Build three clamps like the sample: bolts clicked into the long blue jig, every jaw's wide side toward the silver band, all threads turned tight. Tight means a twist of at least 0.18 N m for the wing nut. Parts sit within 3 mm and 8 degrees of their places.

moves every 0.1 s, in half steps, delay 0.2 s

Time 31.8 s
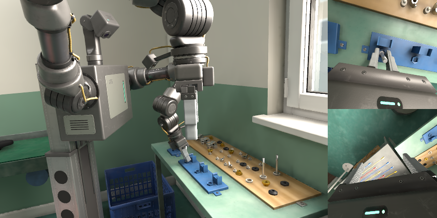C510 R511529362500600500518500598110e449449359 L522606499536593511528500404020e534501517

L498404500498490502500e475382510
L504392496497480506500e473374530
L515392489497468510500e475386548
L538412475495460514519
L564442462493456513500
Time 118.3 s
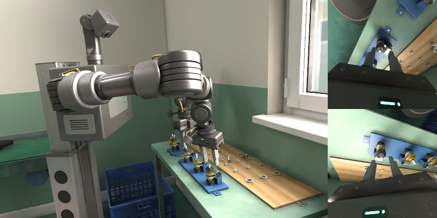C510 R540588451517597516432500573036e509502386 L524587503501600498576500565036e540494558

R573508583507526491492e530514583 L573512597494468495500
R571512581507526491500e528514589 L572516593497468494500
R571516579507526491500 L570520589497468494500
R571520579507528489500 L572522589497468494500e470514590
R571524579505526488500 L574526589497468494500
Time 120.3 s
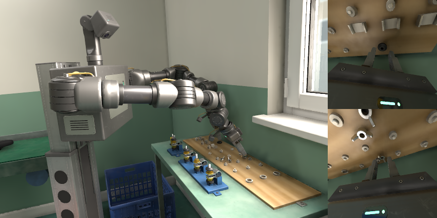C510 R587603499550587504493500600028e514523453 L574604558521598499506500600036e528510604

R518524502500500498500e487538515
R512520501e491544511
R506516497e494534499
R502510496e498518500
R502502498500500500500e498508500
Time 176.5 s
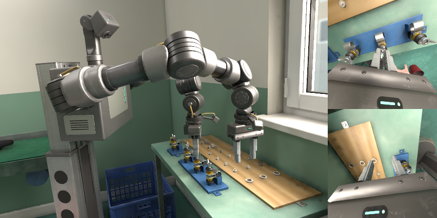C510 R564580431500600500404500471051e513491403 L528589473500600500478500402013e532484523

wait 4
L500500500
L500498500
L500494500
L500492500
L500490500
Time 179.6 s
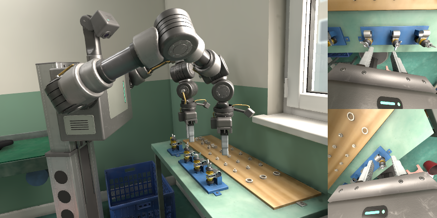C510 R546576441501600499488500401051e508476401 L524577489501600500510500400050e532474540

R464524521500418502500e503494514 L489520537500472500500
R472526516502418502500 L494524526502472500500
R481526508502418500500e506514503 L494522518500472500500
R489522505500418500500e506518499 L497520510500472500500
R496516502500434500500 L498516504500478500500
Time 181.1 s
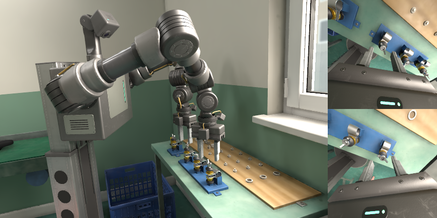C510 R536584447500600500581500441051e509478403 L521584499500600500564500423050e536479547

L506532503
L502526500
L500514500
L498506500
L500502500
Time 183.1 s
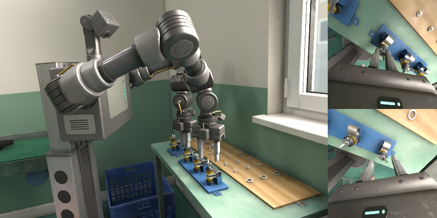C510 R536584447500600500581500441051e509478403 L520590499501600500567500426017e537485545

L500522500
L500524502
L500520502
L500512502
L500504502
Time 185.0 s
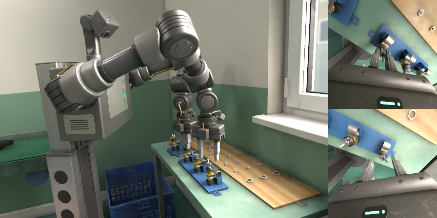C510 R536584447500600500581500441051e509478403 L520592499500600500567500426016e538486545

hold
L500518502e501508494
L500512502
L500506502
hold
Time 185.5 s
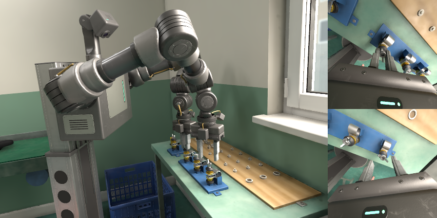C510 R536584447500600500581500441051e509478403 L520592499501600500567499426016e538486545

hold
hold
R502516500
R502530498
R502534498
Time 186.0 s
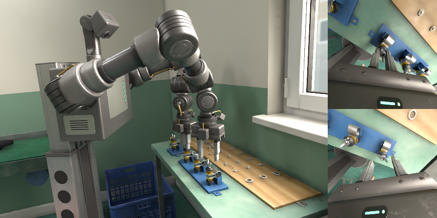C510 R536584447500600500581500441051e509478403 L520592499501600500567500426016e538486545

R500526500e510530499
R500516500e507524495
Re505520492
hold
hold
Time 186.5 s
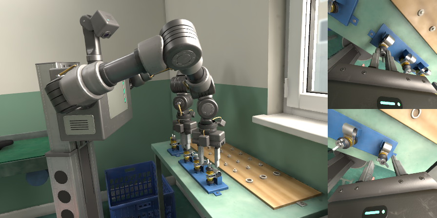C510 R536590446500600500581500441051e511484403 L520592499500600500567500426016e538486545

hold
R502500502500500502460
R502500500500500502460
R500502500500500500460
R498502500500500500460
R500500500500500500466
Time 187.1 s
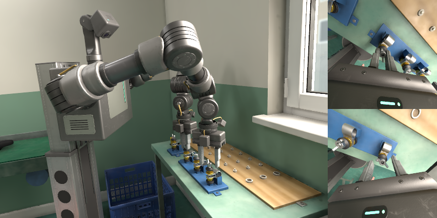C510 R536590446500600500581500441041e512485402 L520592499500600500567500426016e538486545

hold
R500500500500508500500 L500504502500508500500
R500500500500544500500 L500504502500546500500
R500500500500584500500 L500504502502588500500
R500502500500610500500 L500502502502616500500e497492492
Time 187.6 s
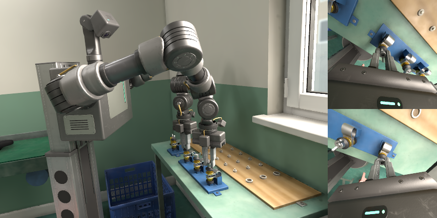C510 R536590446500600500578500438017e512485402 L520592499501600500564499423016e538486545

R500502500500618500500 L500502500502624500500
R500502500500618500500 L500502500500626502500e495488491
R500502500500618500500 L500502500500626502500
R502502500500618500500 L500502500500626500500
R502502500500618500500e501518490 L500502500500626500500
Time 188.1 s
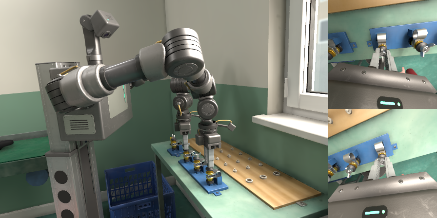C510 R536590446500600500499500400017e512491398 L520592499500600500475500403016e537483544

R502502500500618500500 L500502500500624500500
R500502500500618500500 L500502500500626500500e495490489
R500502500500618500500 L500502500500624500500
R500502500500618500500 L500502498500624500500
R500502500500618500500e500502502 L500502498500626500500e495492491
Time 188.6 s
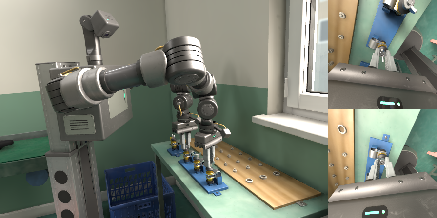C510 R536590446500600500411500453017e512496396 L520592499500600500402500482016e536481542

R500502500500620500500 L500504500500626500500
R500502500500618500500e500502500 L500504500500624500500
R500502500500618500500e500494502 L500504500500626500500
R500502500500618500500 L500504498500626500500e504510502
R500502500500618500500 L500504498500626500500
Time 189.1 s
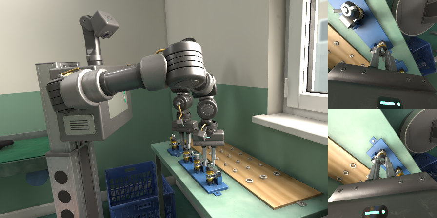C510 R536590446500600500408500539017e512497396 L520592499500600500427500568016e535479541

R500502500500616500500e502518498 L500504500500624502500
R500502500500608500500e502506502 L500504500500618502500
R500502498500582500500e500488504 L500504498500588500500
R500502500500552500530 L498504498500556500530
hold
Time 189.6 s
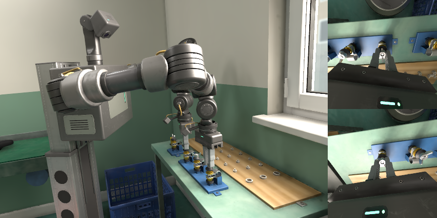C510 R536590446501600500477500597017e513498396 L520592499500600500518500598016e535479541

R500502500500498502500 L500504500500500500500
R502500500500454500500 L502500500500454500500
R500498500500412500500e499482508 L500498500500412500500
R498498500500386500500 L498498500500384500500
R500498500500376500500 L498498500500376498500
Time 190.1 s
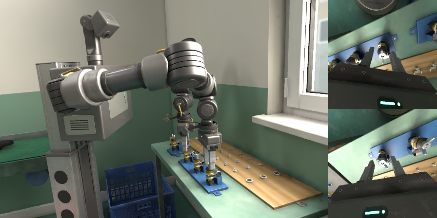C510 R537591446501600500475500597047e513496397 L521592499500600500517500599046e535480541

R500500500500376500500e497476508 L500498500500376498500
R500500500500376500500 L500498500500376500500
R500500500500376500500 L500498500498376500500e503504510
R500500500500374500500 L500498502500374500500
R500498500500374500500e498474518 L500498500500376500500
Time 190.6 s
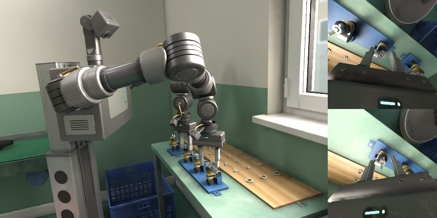C510 R536591446500600500404500529047e512491399 L520592499500600500425500566046e536483543

R500500500500374500500 L500498500500376500500
R500500500500376500500 L500498500500376498500e502506502
R500500500500376500500 L500500502500374498500
R498498500500374500500 L500500500500374500500
R498498500500374500500e499492506 L498498498500374500500e502506504
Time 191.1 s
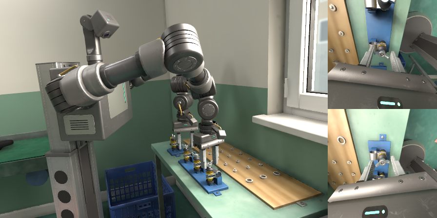C510 R536591446500600500427500432047e512485402 L520592499500600500405500469046e537484545

R500500500500374500500 L500498500500374500500
R500500500500376500500e500504496 L500498500500374500500
R500500500500376500500 L500498500500376500500
R500500500500376500500e501506494 L500498500500376500500e502504500
R500500500500376500500 L500500500500376500500
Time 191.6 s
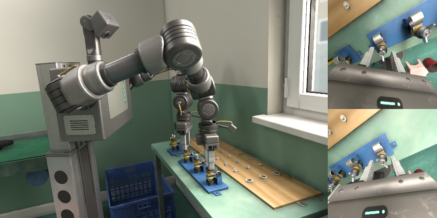C510 R536590446500600500522500402047e511484403 L520591499500600500480500402046e538487546

R500500500500376500500e500502496 L500500500500376500500
R500500500500376500500 L500498500500376500500
R500500500500374500500e500500500 L500498500500374500500
R500500500500376500500e500504496 L500498500500376500500
R500500500500376500500 L498498500500376500500
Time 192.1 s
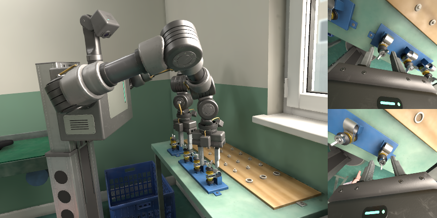C510 R536591446500600500595500469047e512483404 L521591499500600500574500433046e539488548

R500500500500376500500e500500500 L500498500502376500500e500502500
R500498500500376500500e498498498 L500498500500376500500
R500498502500376500500 L500498500500376500500
R500498500500380500500 L498498500500380500500
R500500500500408500500 L500500500500408500500
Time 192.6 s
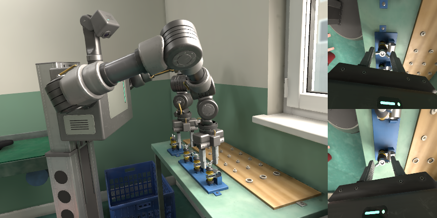C510 R536590446500600500575500566047e511483403 L520591499500600500596500529046e539490548

R500500500500442500500 L500500500500444500500
R498500500500474500500 L500500500500474500500
hold
hold
R500500500500500500460 L498500500500502500460
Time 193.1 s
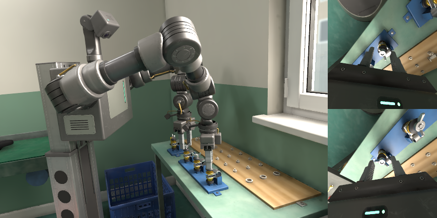C510 R536590446501600500528500596047e511481405 L520590499500600500565500576046e539491549

R500500500500500500460 L500500500500502500460
R500500500500500500460 L500500500500500500460
R500500500500502500460 L500500500500500500462
Le498490498
hold
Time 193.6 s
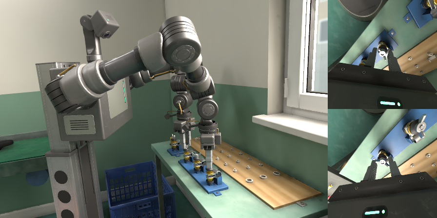C510 R536590446501600500528500596019e511481405 L520590499500600500565500576018e539491549

hold
hold
R500500500500546500500 L500500500500546500500
R500502500500592500500 L500500500500592500500
R500502500500620500500 L500502500500620500500
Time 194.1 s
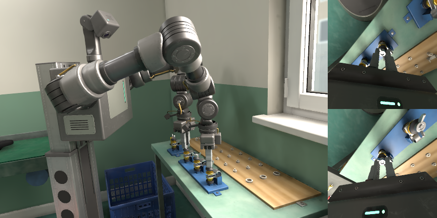C510 R536590446501600500530500595017e511482405 L520590499500600500567500575017e539490548

R500502500500624500500 L500502500500624500500e497490494
R500502500500624500500 L500502500500624500500
R500502500500624500500e503520488 L498502500500624500500
R500502500500624500500 L498502500500624500500
R500502500500626500500 L498502500500626500500
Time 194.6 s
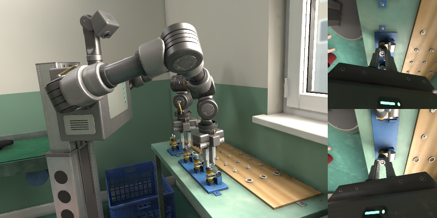C510 R536590446500600500596500528017e512487401 L520590499500600500599500486017e539488547

R500502500500626500500 L500502500500626502500e496492496
R500502500502624500500 L500502500500624502500
R500502500500624500500 L498502500500624500500
R500502500500624500500e501520490 L498502500500624500500
R500502500500626500500 L498502500500626500500
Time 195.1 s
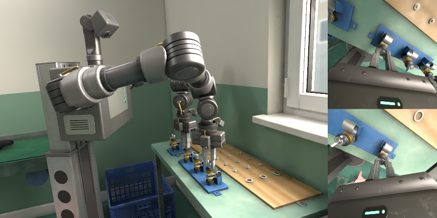C510 R536590446500600500573500432017e512493398 L521591499500600500539500408017e538486547

R500502500500624500500 L498502500500624502500e497490494
R500502500500626500500 L498502500502626500500
R500502500500626500500e500504498 L498502500502626500500
R500502500500626498500 L498502500500626502500
R500502500500624498500e500500502 L500502500500624502500
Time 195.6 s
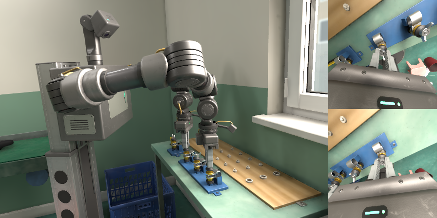C510 R536591446499600500478500403017e513498396 L520591499501600500440501420017e537484545

R502502500500624500500e500496502 L500502500500624502500
R502502500500624500500 L500502500500624502500
R502502500500624500500e500504500 L500502500500624500500e497492494
R500502500500626500500e500496502 L500502500500626500500
R500502500500626500500 L500502500500626500500
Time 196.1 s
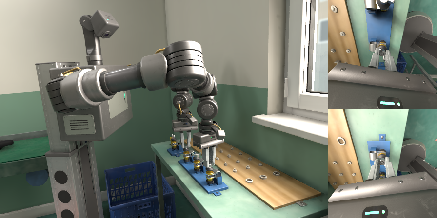C510 R536591446500600500402500479017e513498396 L520591499500600500402500521017e537483544

R500502500498626500500e500496500 L500502500502626500500
R500502500500626500500e500498502 L500502500502626500500e497490492
R500502500500624500500 L500502500500624500500
R500502500500624500500 L500502500500624500500e497490494
R500502500500620500500e502510502 L500502500500620500500
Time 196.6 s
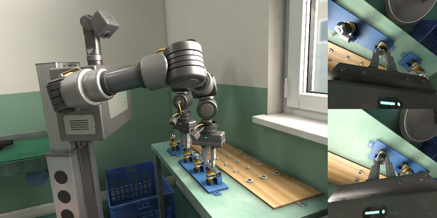C510 R536591446500600500425500567017e513497396 L520591499500600500460500591017e536480543

R500502500500590500500e500490504 L500502500500590500500
R500502500500556500530 L500502500500556500530
R500502500500524500500
R500502500500500500500 L500502500500498500500
R500500500500454500500 L500500500500454500500
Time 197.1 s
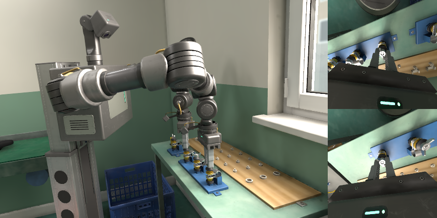C510 R536591446501600500491500600017e513497396 L520591499500600500532500595019e535479542

R500498500500412500500e499482508 L500498500500412500500
R500498500500384500500 L500498500500386500500
R500500500500378500500 L500500500500378500500e504506504
R500500500500376500500 L500500500500376500500
R500500500500374500500e499474514 L500500500500374500500
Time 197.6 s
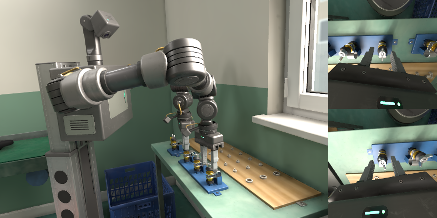C510 R536591446500600500439500579047e512494397 L520591499500600500477500597047e536481543

R500498500500376500500 L500500500500374500500
R500500500500376500500 L500500500500374500500e502506502
R500500500500376500500 L500500500500376498500
R500500500500374500500e498474518 L500500500500376498500
R498500500500374500500 L498500500500376500500
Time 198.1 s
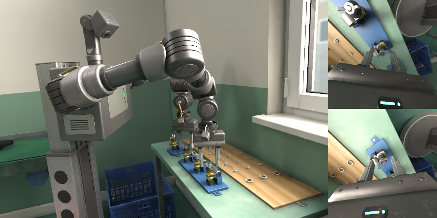C510 R536591446500600500401500488047e512489400 L520591499500600500404500529047e536482544

R500498500500376498500 L498500500500376500500
R500500500500376500500e497492506 L500500500500374500500e504508504
R500498500500376500500 L500500500500376498500
R498500498500374500500e499494506 L500498500500374498500
R498500500500374500500e500500500 L500498500500374500500
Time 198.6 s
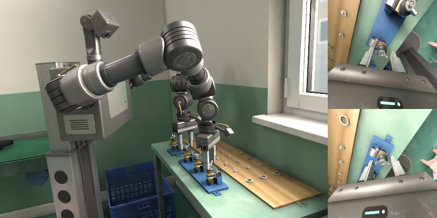C510 R536591446500600500470500405047e512484403 L520591499500600500434500425047e537485545

R500500502500376500500 L500500500500376500500
R502500502500376500500e500506496 L500500500500376500500e502506504
R500498500500376500500 L500500500500376500500
R500500500500374500500e500504496 L500500500500374500500
R498500498500374500500 L498500500500374500500
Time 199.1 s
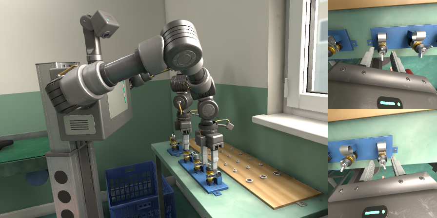C510 R536591447500600500559500420047e512484403 L521591499500600500521500402047e538487547

R500500500500374500500e500500500 L500500500500374500500e502506500
R500500500500376500500e500502498 L500500500500376500500
R500500500500376500500 L500500500500376500500
R500500500500374500500e500504496 L498500500500374500500
R500498500500376500500 L500500500500376500500
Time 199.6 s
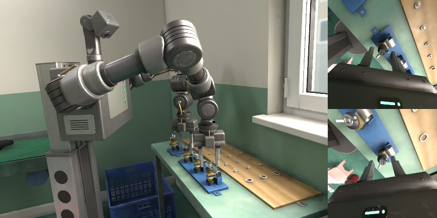C510 R536591447500600500599500511047e512484403 L520591499500600500595500469047e539489548

R500498500500374500500 L500500500500374500500
R500500498500380500500 L500500500500380500500e500502500
R500500500500408500500 L500500500500408500500
R500500502500444500500 L500498500500444500500
R500500500500476500500 L500498500500476500500
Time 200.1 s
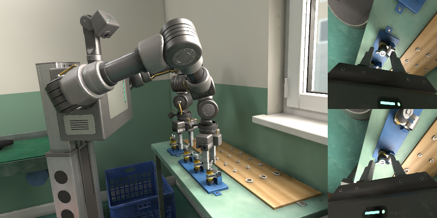C510 R536591446500600500543500590047e511482405 L520591499500600500576500565047e539490548

hold
hold
R500498500500500500460 L498500500500500500460
R498498500500500500460 L498500500500500500460
R498500500500500500460 L500500500500500500460
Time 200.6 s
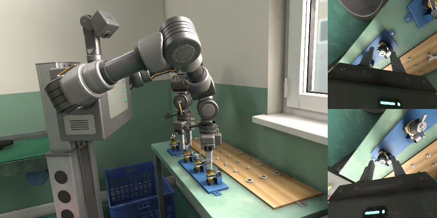C510 R537591446500600500527500596047e511481405 L520591499500600500564500577047e539490548

R500500500500500500461 L500500500500500500468
hold
hold
R500500500
hold
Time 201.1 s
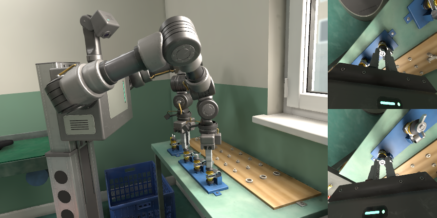C510 R536591446500600500527500596017e511481405 L520591499500600500564500577017e539491548

hold
R500500500500546500500 L500500500500546500500
R500502500500592500500 L500502500500592500500
R500502500500622500500 L500502500500622500500
R500502500500624500500 L500502500500624500500e497492494
R500502500500626500500 L500502500500626500500
R500502500500626500500 L500502500500624500500
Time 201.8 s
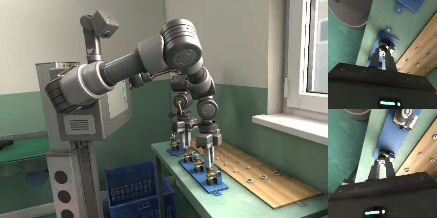C510 R536591446500600500576500565017e512485403 L520591499500600500596500528017e539490548

R500502500500624500500 L500502498500624500500e499492494
R500502500500624500500 L498502498500624500500
R500502500500624500500 L498502500500626500500
R500502500500624500500e501520490 L498502500500624500500e497492494
R500502500500624500500 L498502500500626502500
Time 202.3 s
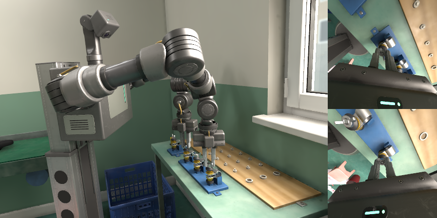C510 R536591446500600500594500467017e512491399 L520591499500600501573500431017e538488547

R500502500500626500500 L498502500500626502500
R500502500500624500500 L498502500500624502500e498492498
R500502500500626500500 L498502500500624502500
R500502500500626500500 L498502500500626502500
R500502500500626500500e500502498 L498502500500626502500e496492496
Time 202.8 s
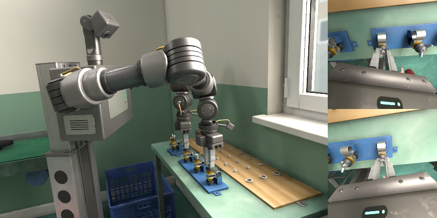C510 R536591446500600500520500402017e513497396 L521591499501600500478500402017e538485545

R500502500500626500500 L498502500500626502500
R500502500500624498500e500498502 L498502500500624502500
R500502500500624500500e500492504 L498502500500624502500
R500502500500626500500 L498502500500626502500
R500502500500624500500e500504500 L498502502500626502500e496492496
